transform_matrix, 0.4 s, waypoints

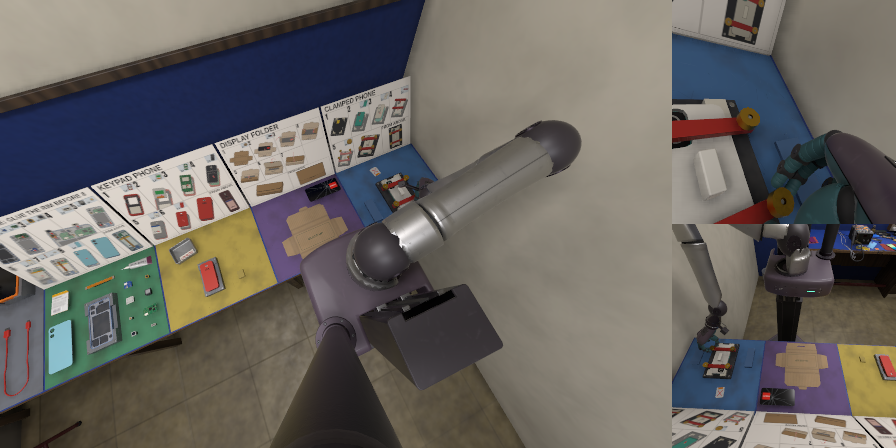R 296 -386 56, 1 -3 -100, 69 -73 3, 28, tips 14 25 125, 24 68 125, 6 69 126, -10 41 66, -21 39 59. Base. Camera -8 129 932, 33 -14 -93, -39 -92 0
matrix: 0.726 0.687 0.012 0.296 0.687 -0.726 -0.028 -0.386 -0.010 0.029 -1.000 0.056; gripper: 0.028; thumb: 0.014 0.025 0.125; index: 0.024 0.068 0.125; middle: 0.006 0.069 0.126; ring: -0.010 0.041 0.066; little: -0.021 0.039 0.059
base: 0.000 0.000 0.000

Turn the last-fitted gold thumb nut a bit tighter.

matrix: 0.589 0.808 0.030 0.297 0.808 -0.589 -0.020 -0.389 0.002 0.036 -0.999 0.056; gripper: 0.005; thumb: 0.016 0.038 0.122; index: 0.023 0.063 0.124; middle: 0.006 0.063 0.123; ring: -0.010 0.041 0.063; little: -0.021 0.039 0.057
base: 0.000 0.000 0.001
